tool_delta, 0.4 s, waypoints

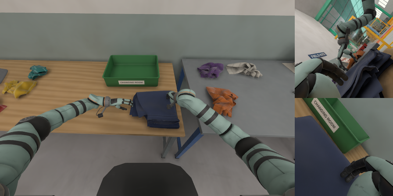R 142 567 426, -2 100 8, -22 -9 97, 50, tips 13 8 104, 18 71 105, 3 70 105. L -118 580 394, 64 76 7, -76 65 -8, 43, tips 13 -11 104, 18 -67 105, 3 -67 106. Base. Head 0 48. Camera 649, 0 78 63, 100 0 0

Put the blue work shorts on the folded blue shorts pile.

R501499508506500500501t500500500i500499500m500500500 L489476505474502503480t500482498i500513499m500508499 B500500500 E500500
